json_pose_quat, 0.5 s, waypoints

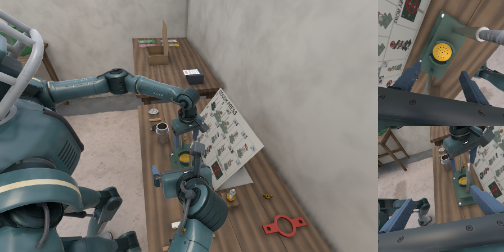R 369 -231 319, 21 81 -55, 95 -30 -7, 110. L 514 -68 194, 0 0 -100, -100 7 0, 76. Base. Camera 209 -491 749, 44 60 -67, 83 -56 5
{"right": {"position": [0.369, -0.231, 0.319], "rotation": [0.306, -0.719, -0.507, -0.363], "gripper": 0.110}, "left": {"position": [0.514, -0.068, 0.194], "rotation": [0.001, -0.682, 0.732, 0.001], "gripper": 0.076}, "base": [0.000, 0.000, 0.000]}

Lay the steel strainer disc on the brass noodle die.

{"left": {"position": [0.531, 0.045, 0.221], "rotation": [0.000, -0.750, 0.662, 0.001]}}
